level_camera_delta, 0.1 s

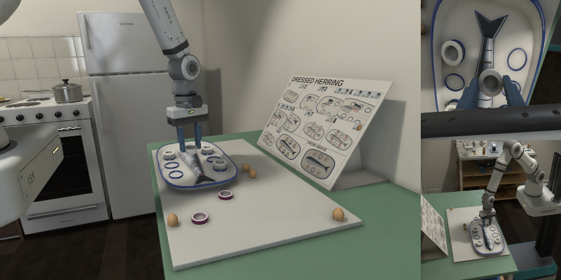R -70 236 721, 1 100 1, -88 1 -47, 39. Camera 327, -1 29 96, 100 4 0

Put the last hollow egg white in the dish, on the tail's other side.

R467513467499518500497
